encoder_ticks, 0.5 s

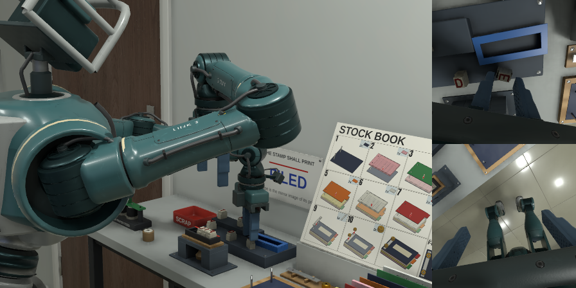R joints 108 17 -84 106 -70 96 -89, 352 -5 304, 0 0 -100, 0 -100 0, 110. L joints 74 37 -83 78 -102 85 40, 540 225 71, 0 0 -100, 1 -100 0, 30. Torso joints 402. Base. Camera -81 -1192 651, 34 91 -22, 94 -35 1
3277,2245,1097,3252,1250,3143,1031,110,2890,2474,1109,2931,891,3017,2506,30,402,0,0,2048

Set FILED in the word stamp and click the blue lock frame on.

3277,2245,1097,3252,1250,3143,1031,110,2881,2472,1105,2925,886,3006,2503,30,402,0,0,2048
